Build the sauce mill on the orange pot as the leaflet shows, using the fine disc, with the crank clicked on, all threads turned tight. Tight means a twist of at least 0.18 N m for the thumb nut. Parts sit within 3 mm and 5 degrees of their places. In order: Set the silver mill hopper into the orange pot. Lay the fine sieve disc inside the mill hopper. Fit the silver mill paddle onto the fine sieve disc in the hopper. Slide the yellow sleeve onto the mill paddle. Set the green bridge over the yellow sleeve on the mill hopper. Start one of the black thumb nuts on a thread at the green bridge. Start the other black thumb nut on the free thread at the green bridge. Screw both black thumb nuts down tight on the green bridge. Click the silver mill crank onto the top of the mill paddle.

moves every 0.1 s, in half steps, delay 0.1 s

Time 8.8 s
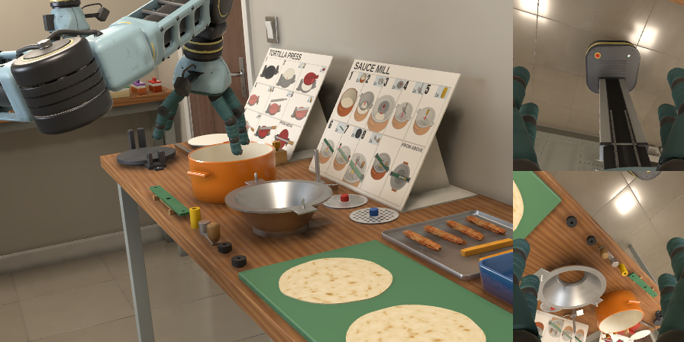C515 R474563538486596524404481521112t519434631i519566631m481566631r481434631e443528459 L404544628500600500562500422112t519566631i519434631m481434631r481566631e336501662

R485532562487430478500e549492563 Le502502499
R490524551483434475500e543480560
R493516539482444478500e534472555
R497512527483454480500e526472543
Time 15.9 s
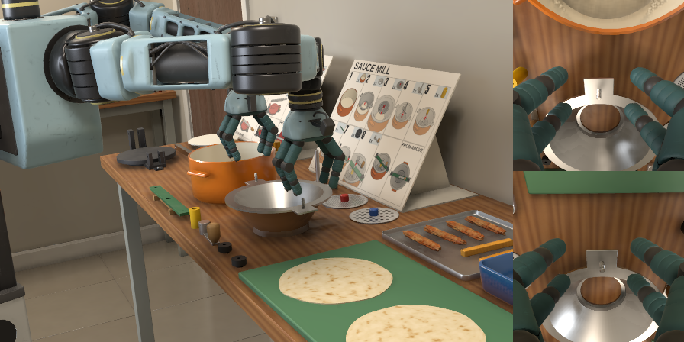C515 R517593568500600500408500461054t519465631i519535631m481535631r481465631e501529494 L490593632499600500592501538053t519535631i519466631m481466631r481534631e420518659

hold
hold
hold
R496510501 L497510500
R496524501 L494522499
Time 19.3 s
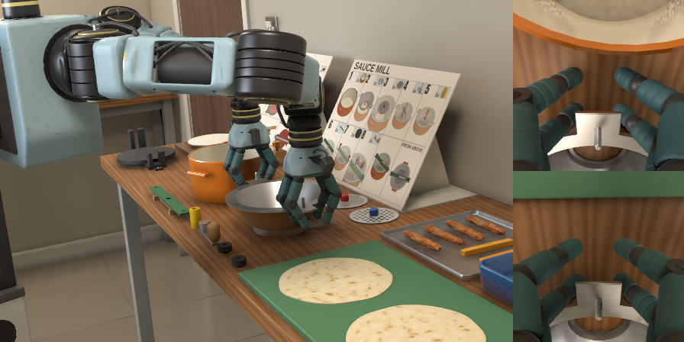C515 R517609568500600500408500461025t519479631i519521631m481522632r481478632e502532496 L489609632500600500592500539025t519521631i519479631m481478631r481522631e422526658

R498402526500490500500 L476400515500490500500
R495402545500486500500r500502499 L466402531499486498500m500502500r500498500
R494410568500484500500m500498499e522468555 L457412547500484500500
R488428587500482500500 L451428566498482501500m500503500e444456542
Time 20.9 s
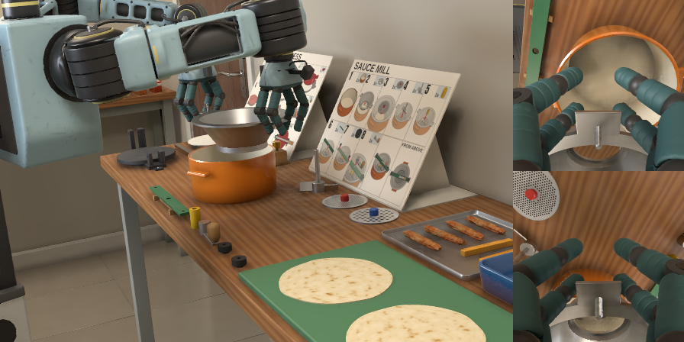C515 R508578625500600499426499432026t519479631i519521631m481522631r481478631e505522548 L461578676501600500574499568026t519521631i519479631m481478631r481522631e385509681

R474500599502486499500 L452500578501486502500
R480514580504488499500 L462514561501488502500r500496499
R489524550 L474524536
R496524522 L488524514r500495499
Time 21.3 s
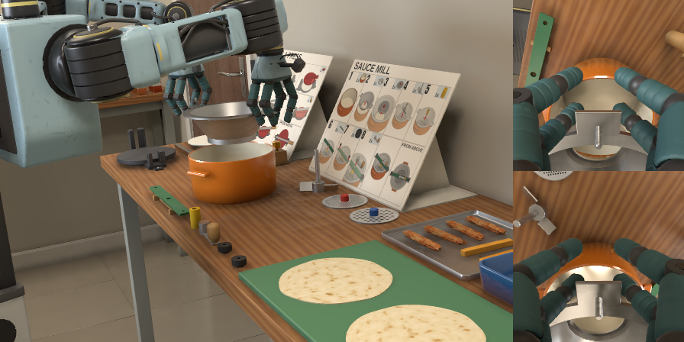C515 R503577642500600499432499427026t519479631i519521631m481522631r481479631e496523566 L453577689501600500568500573026t519521631i519479631m481479631r481522631e377510683

R501516504502498499500m500496499 L496514501500498500500
hold
hold
Rr500504498 L498498497r500496498
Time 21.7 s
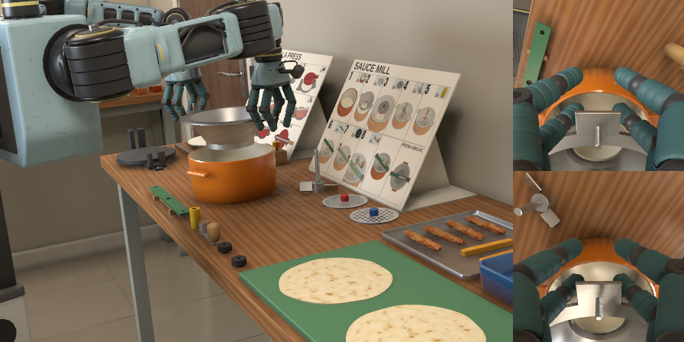C515 R503580645500600500433500426026t519479631i519521631m481522631r481479631e493524569 L452580691500600500567500574026t519521631i519479631m481479631r481521631e376512683

Rm500495499
Rr500504498
Lr500496499
Rm500496498 L499498496
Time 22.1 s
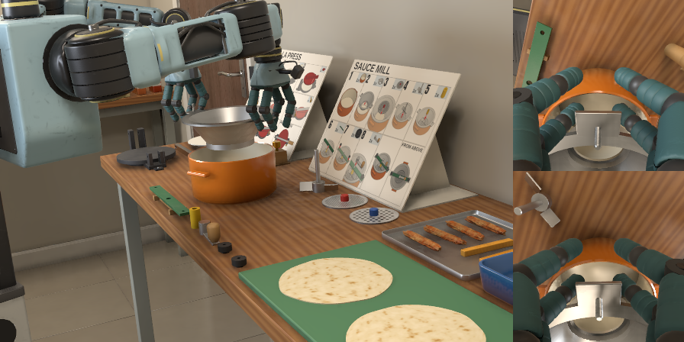C515 R503581645500600500433500426026t519479631i519521631m481521631r481479631e493524569 L451581692500600500567500574026t519521631i519479631m481479631r481521631e376512683

R498508494r500504499 L499508496m500505498
R498520494 L499520496
R500540493m500496499 L499540496
R501558494r500504500 L501558494m500504499
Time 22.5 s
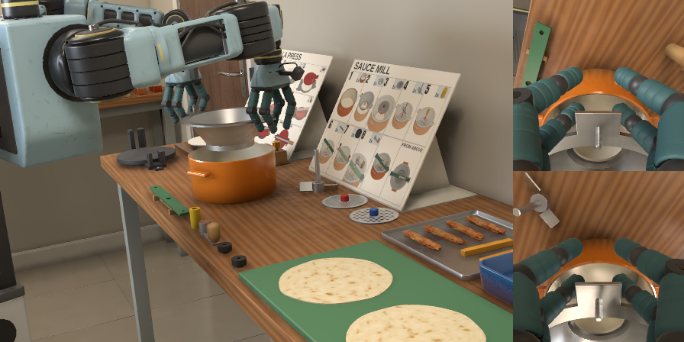C515 R503582645500600500433500426026t519479631i519521631m481521631r481479630e494525569 L452582691501600500567500574026t519521631i519479631m481479631r481521631e376512684

R500570493 L501570494
R501574494r500505500 L499572496r500495500
R498564494 L499564496
R499554496 L498552494e517516500
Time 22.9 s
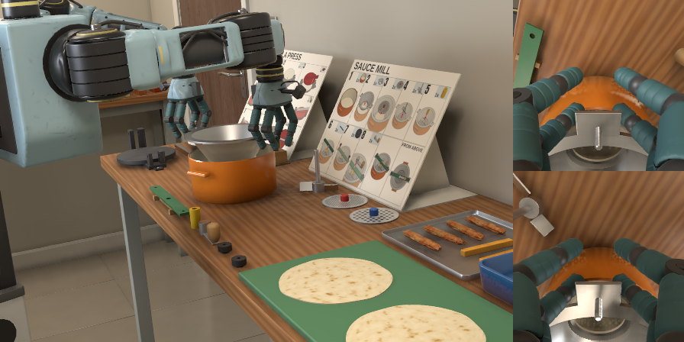C515 R503593645500600499433500426026t519479631i519521631m481521631r481479631e494530569 L452593691500600500567500574026t519521631i519479631m481479631r481521631e378516684

R498540494 L498540494r500495499
R499530496 L499530496
R499524496r500505498 L499524496
R498520497m500496500 L498518497r500495498
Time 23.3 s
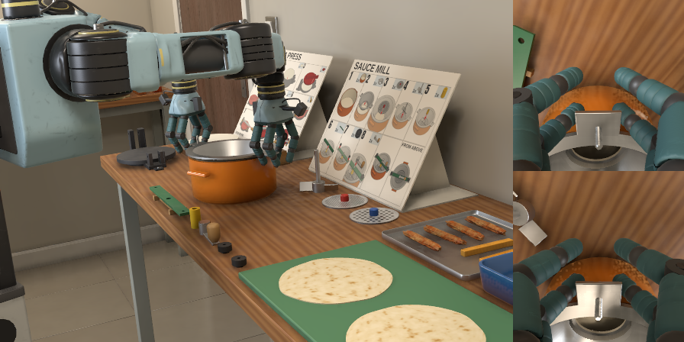C515 R503601645500600499433500426026t519479631i519521631m481521631r481479632e493534569 L452601691500600500567500574026t519521631i519479631m481479631r481521632e380519684

L498512497m500504500
Rt500494500i500506500m500503500r500497499 L499506498t500506500i500494500m500497500r500503499
Rt500486500i500514500m500515500r500484500 Lt500514500i500486500m500485501r500515500
Rm500517500r500482500 Lm500483500r500517500
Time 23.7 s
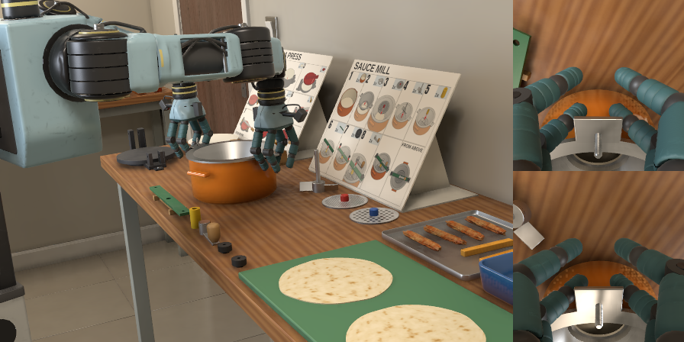C515 R503603645500600500433500426032t519476631i519524631m481520631r481480630e493535569 L452603691501600500567500574032t519524631i519476631m481480631r481520630e380520684

Rm500512500r500487501 Lm500488500r500513501
Rr500494501
Lr500502500
hold
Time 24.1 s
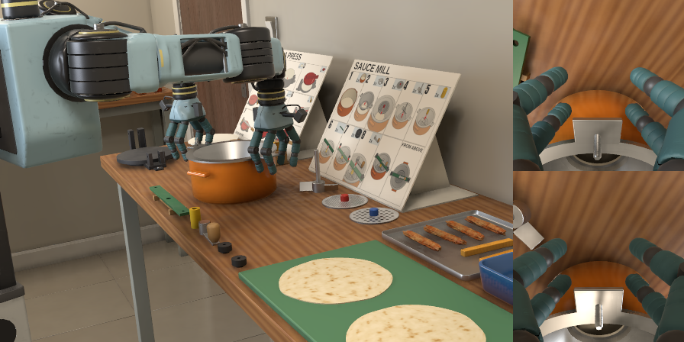C515 R503603645500600500433500426053t519465631i519534631m481535631r481465631e493535569 L452604691501600500567500574053t519535631i519466631m481466631r481535631e380520684

hold
hold
hold
R503498493 L501498494
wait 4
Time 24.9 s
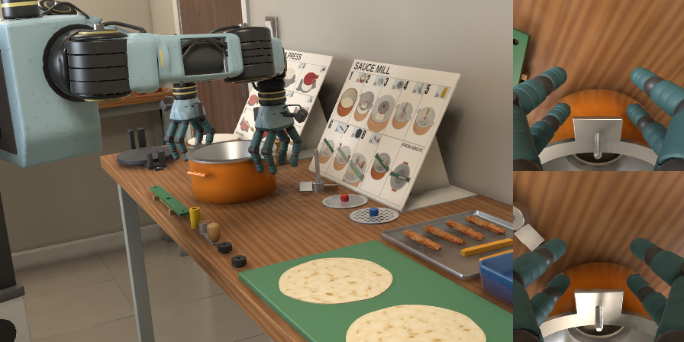C515 R504603644500600500433500426053t519465631i519535631m481535631r481464631e493535569 L452603691501600500567500574053t519535631i519466631m481465631r481535631e380520684

R498490497 L498486497
R498480497 L498472497
R499460496 L500450497
R499444496 L500432497
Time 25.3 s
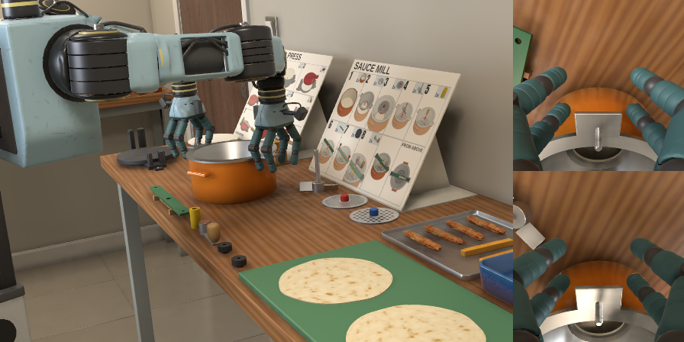C515 R504602644500600500433500426053t519465631i519535631m481535631r481464631e493535569 L452601691501600500567500574053t519535631i519466631m481465631r481535631e380519684

R499430496 L499416496501500502500
R498428497 L499410496
R499438496 L499422496
R499456496 L499442496
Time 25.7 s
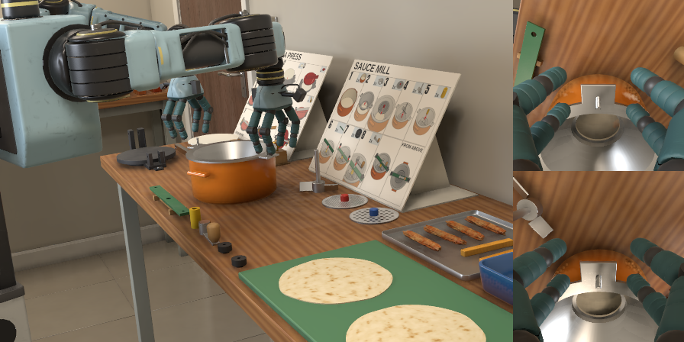C515 R504590644500600500433500426053t519465631i519535631m481535631r481464631e494529568 L452587691500600500567500574053t519535631i519465631m481465631r481535631e377514684

R499474496
L500484497
hold
hold
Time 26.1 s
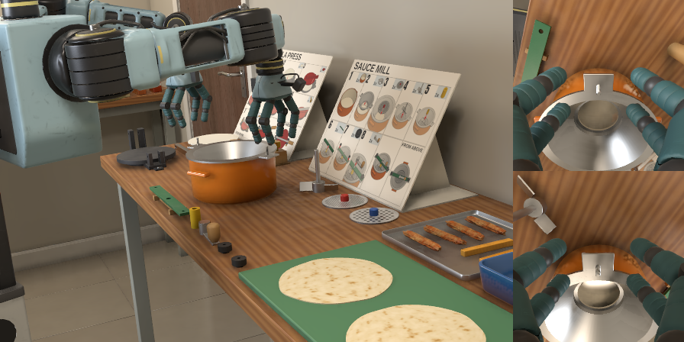C515 R504587644500600500433500426053t519465631i519535631m481535631r481464631e494527568 L452583691500600500567500574053t519535631i519465631m481465631r481535631e377513683

hold
hold
B504494500
B511483500
B519471500
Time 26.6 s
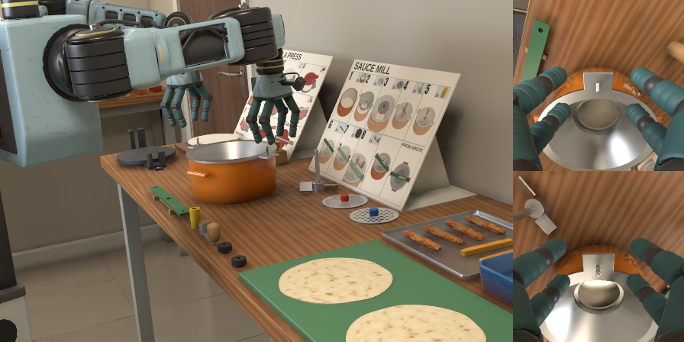C515 R504586644501600500433500426053t519465631i519535631m481535631r481464631e495527567 L453583690500600500567500574053t519535631i519465631m481465631r481535631e378513683

B526462500
L510500493 B531454500
B534450501
B534449501
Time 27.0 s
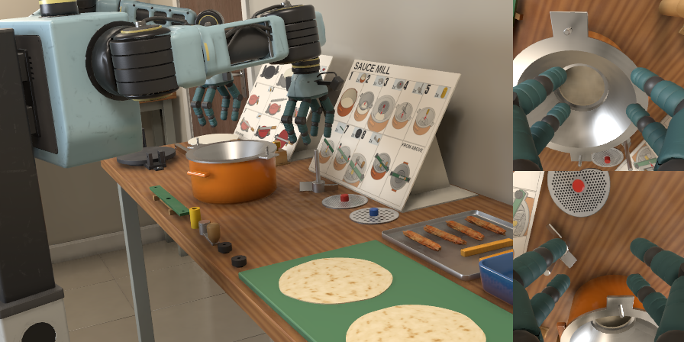C515 R526587637500600500433500426053t519465631i519535631m481535631r481464631e513528562 L474583684500600500567500574053t519535631i519465631m481465631r481535631e396513677

B532452500
B529457500
B524465500
B517474500
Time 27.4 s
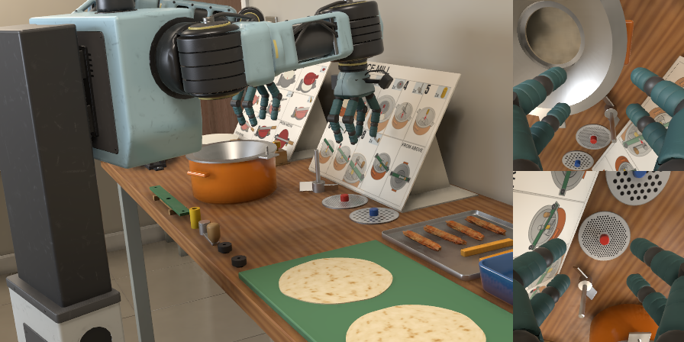C515 R548587630500600500433500426053t519465631i519535631m481535631r481464631e537527555 L497583676500600500567500574053t519535631i519465631m481465631r481535631e419513670

B509486500
hold
hold
hold
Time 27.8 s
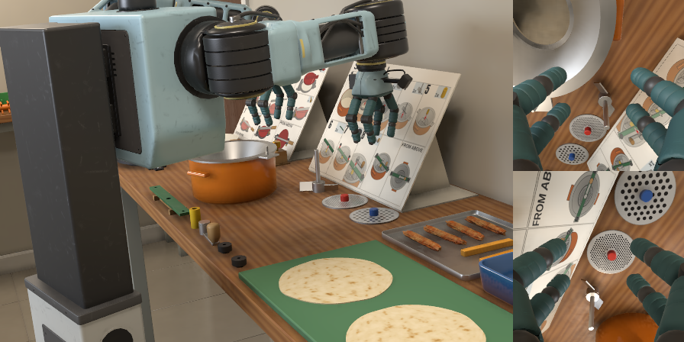C515 R554587628500600500433500426053t519465631i519535631m481535631r481464631e545527552 L503583674500600500567500574053t519535631i519465631m481465631r481535631e427513668

hold
hold
hold
hold
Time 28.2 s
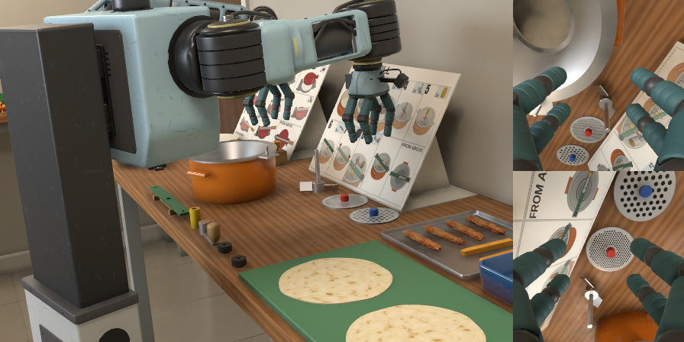C515 R554587628500600500433500425053t519465631i519535631m481535631r481464631e545527552 L502583675500600500567500574053t519535631i519465631m481465631r481535631e427513668

hold
hold
hold
hold
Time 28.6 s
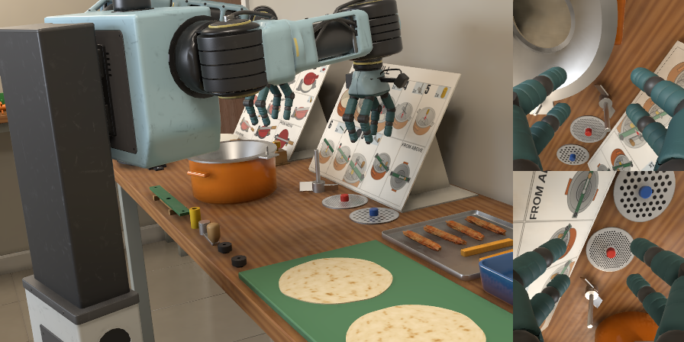C515 R553587629500600500433500425053t519465631i519535631m481535631r481464631e545527552 L502583675500600500567500574053t519535631i519465631m481465631r481535631e427513668

hold
R501498484 L506500488t500488500i500512500m500512500r500488500
R505498469 L514504478500502500500
R512498440 L531512461500504500500t500498500i500503500m500503500r500497500
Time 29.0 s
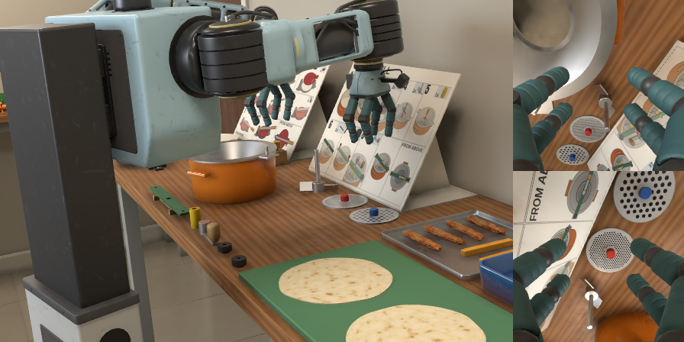C515 R554587628500600500433500426053t519465631i519535631m481535631r481464631e545527552 L502583674500600500567500574042t519529631i519471631m481470631r481530631e427513668

R518500411 L547518442500508500500t500493498i500511498m500511498r500489498
R524500385 L567524421500510500500t500497499i500504499m500504499r500497499
R528500366 L579530407500514500500t500491498i500512497m500512497r500488497
R529498357 L583534400502516499500t500501501i500499501m500499501r500501501
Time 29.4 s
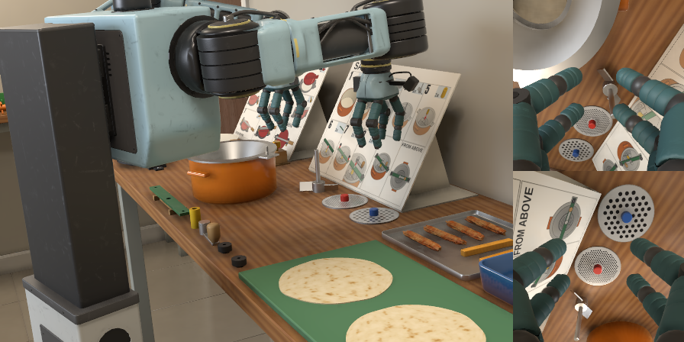C515 R557587614501600500433501426053t519465631i519535631m481535631r481464631e552526540 L510586665500600500570500571027t519522630i519479630m481479630r481521630e434513666

R530498352 L587536397502518499500t500496500i500507499m500506499r500493499
R530498352 L587536397500518497500t500503501i500495502m500495502r500504502
R528500353 L587536397499518498500m500496501e602522443
R526500364 L587534397499518498500i500495501
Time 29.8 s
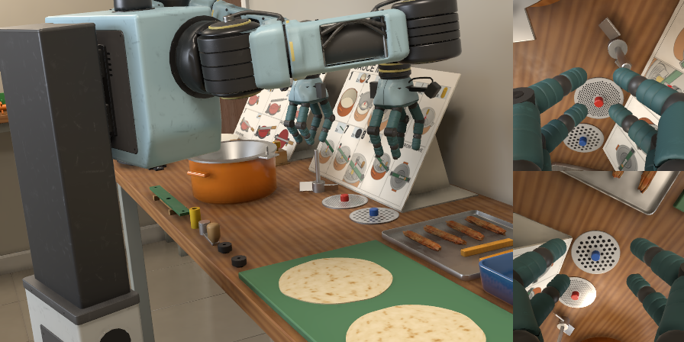C515 R562587591501600501433501425053t519465631i519535631m481535631r481464631e559526517 L525592649499600501577500564023t519521631i519481630m481481630r481519630e450516660

R522500379498500501500 L583536400499518498500
R516500405 L574544414500516497500
R510500434 L556552431500514497500
R503500463 L536550457500510497500
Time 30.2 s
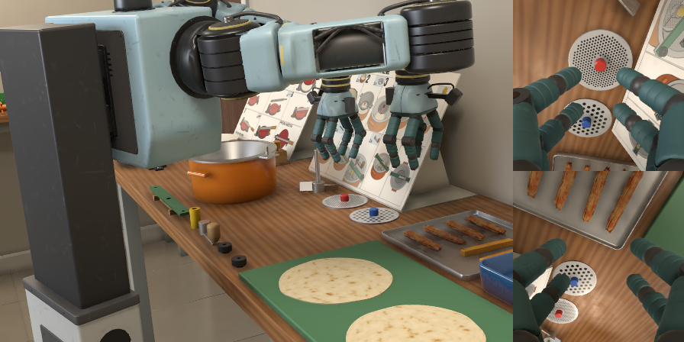C515 R566587572500600501433501426053t519465631i519535631m481535631r481464631e558527497 L538599633499600500582501557029t519523631i519478631m481478631r481522631e465520650

L517540478
L504526495
R497498500
hold
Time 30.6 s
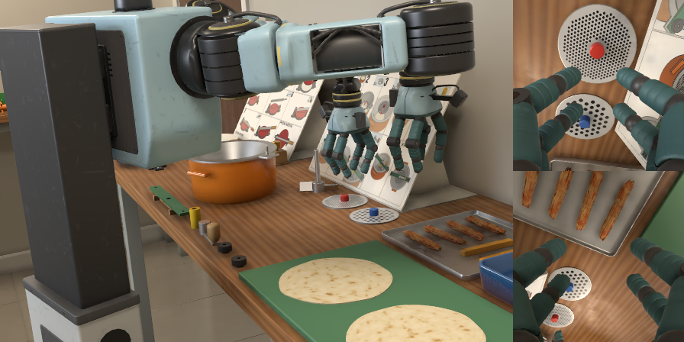C515 R566587569500600500433500425053t519465631i519535631m481535631r481464631e557527493 L542605629500600500584500554029t519523631i519478631m481478631r481522631e470526645

hold
hold
hold
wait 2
R495498503 L495498503
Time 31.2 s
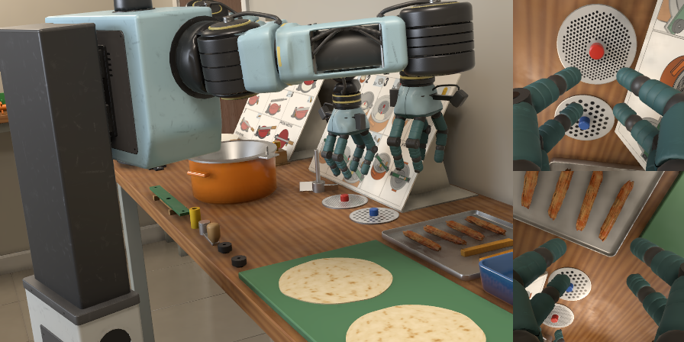C515 R566587569500600500433500426053t519465631i519535631m481535631r481464631e557527493 L542606629500600500584500554029t519523631i519478631m481478631r481522631e470526645

hold
R495498503
hold
hold
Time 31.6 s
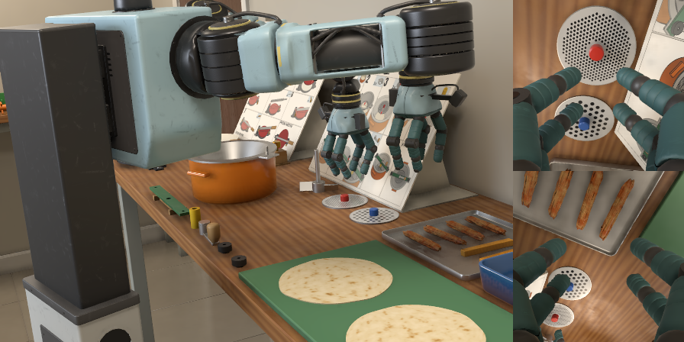C515 R566587569500600500433500425053t519465631i519535631m481535631r481464631e557527493 L542606630500600500584500554029t519523631i519478631m481478631r481522631e470526645

hold
L496510501
L494522499
L493540500
L493554500498502501500
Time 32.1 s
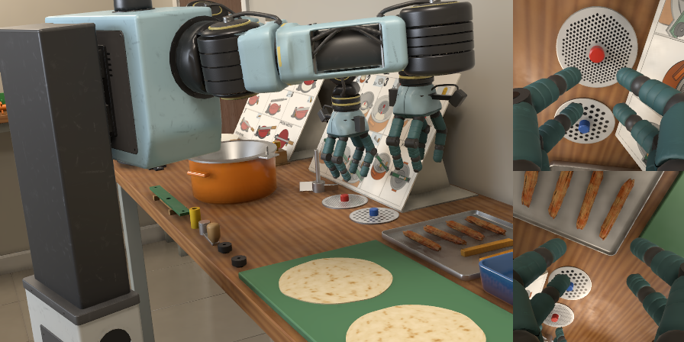C515 R566587569500600500433500426053t519465631i519535631m481535631r481464631e557527493 L541608630500600500584500554029t519523631i519478631m481478631r481522631e470527645

L493560500
L493558500
L496546501
L496532501
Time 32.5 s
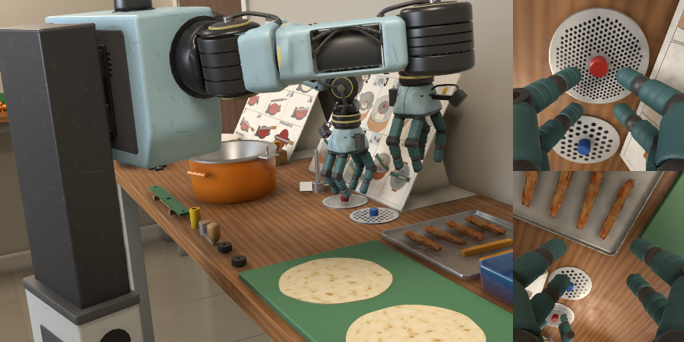C515 R566587569500600500433500425053t519465631i519535631m481535631r481464631e557527493 L541617630499600500585501553029t519523631i519478631m481478631r481522631e471532644

L497518500
L497508500
hold
Lt500496500i500505500m500504500r500495500
